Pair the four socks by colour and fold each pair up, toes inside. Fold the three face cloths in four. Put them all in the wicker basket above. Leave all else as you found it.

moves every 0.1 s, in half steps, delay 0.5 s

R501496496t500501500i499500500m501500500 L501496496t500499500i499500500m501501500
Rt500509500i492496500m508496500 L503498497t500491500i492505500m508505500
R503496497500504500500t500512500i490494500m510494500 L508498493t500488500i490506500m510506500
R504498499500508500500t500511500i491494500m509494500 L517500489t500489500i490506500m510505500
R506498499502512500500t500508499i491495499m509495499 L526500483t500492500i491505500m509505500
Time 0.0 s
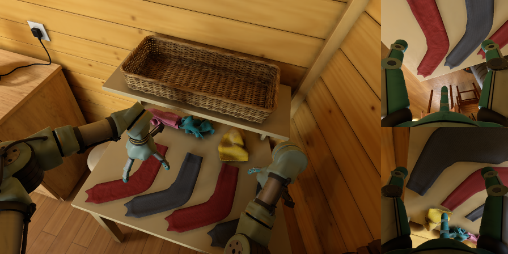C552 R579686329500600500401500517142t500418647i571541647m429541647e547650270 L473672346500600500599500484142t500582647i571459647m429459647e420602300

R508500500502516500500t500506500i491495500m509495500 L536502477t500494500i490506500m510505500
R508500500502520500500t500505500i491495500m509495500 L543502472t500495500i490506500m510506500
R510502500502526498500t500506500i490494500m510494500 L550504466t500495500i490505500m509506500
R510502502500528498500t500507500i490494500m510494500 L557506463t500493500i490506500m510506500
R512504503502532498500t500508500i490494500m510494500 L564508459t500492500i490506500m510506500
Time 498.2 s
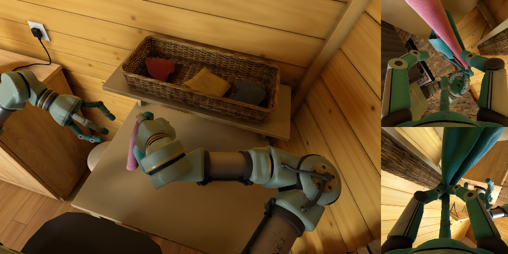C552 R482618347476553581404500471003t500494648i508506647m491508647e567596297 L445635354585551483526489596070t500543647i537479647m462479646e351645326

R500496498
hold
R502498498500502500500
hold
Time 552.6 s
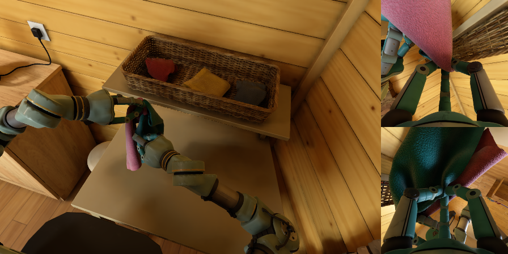C552 R472646352436538567427500431004t500488642i508504642m492504641e567649283 L471620364575544549442507581002t500513647i504498646m491497650e369633341

R499504494
R499508494
R500512490500500500500
R498516489
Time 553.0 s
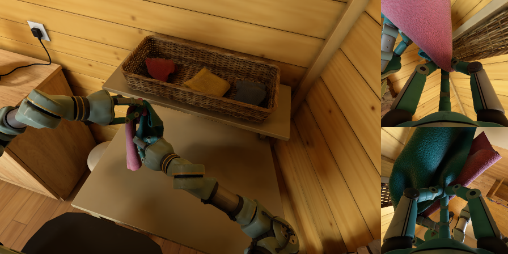C552 R472648352436538567427500431004t500488643i508504642m492504641e567650281 L471621364575544549442507581002t500513647i503498646m491497650e369633341

R499516487
R498516489 Lm545525450
hold
hold
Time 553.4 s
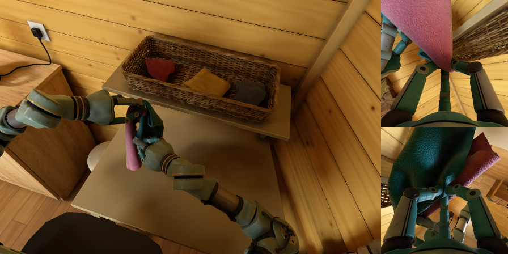C552 R472648351436538567427500431004t500488643i508504642m492504641e567651281 L471621364575544549442507581002t500513647i503498646m491496650e369633341

hold
hold
R499510494
R500512492
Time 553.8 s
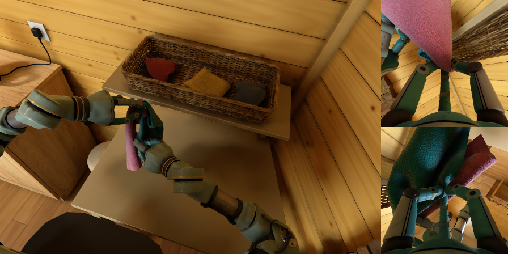C552 R472650351436537568427500431004t500488643i508504642m492503641e567652280 L471621364575545549442507581002t500513646i503498646m492496650e369633341

R500518490
R499520487e497520485
R499522487
R499520487
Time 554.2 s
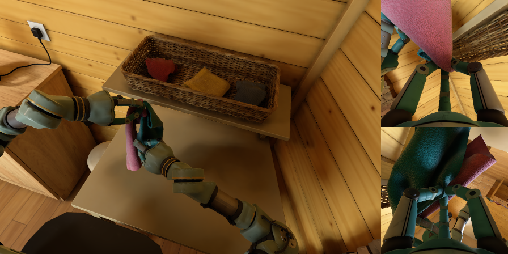C552 R472650350436537568427500431004t500488643i508504642m492503641e567653280 L471621364575545549442507581002t500513646i503498646m492496650e369633341

Ri470484472
hold
hold
hold
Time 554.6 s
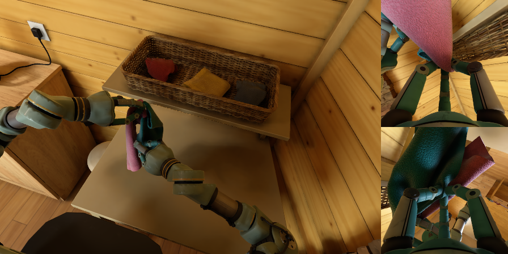C552 R472652350436537568427500431004t500488643i508504642m492503641e567654279 L471622364575545549443507582002t500513646i504498646m492496650e369634341

hold
hold
hold
hold
